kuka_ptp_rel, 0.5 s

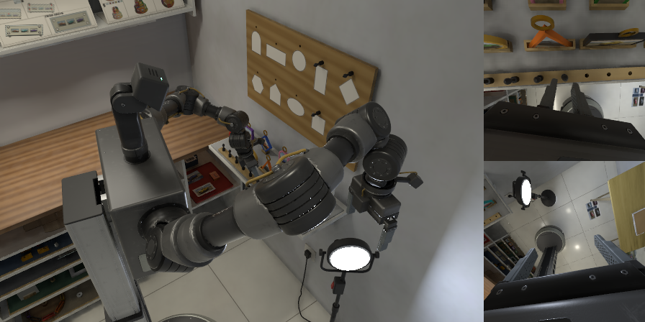R joints -32 147 42 90 -84 46 128, 501 -382 519, 0 0 -100, 0 -100 0, 110. L joints 67 53 -87 101 -62 -28 127, 536 357 83, 31 -1 -95, -6 -100 0, 28. Torso joints 885. Base. Camera 30 -828 1209, 27 72 -63, 93 -37 -3

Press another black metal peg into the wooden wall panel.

R: PTP_REL {A1 0.12, A2 -0.13, A3 0.05, A4 0.22, A5 -0.02, A6 -0.05, A7 0.11}
L: PTP_REL {A1 -4.08, A2 -3.03, A3 -0.53, A4 -7.79, A5 6.53, A6 -0.21, A7 -6.60}
L: GRIP(23.7)
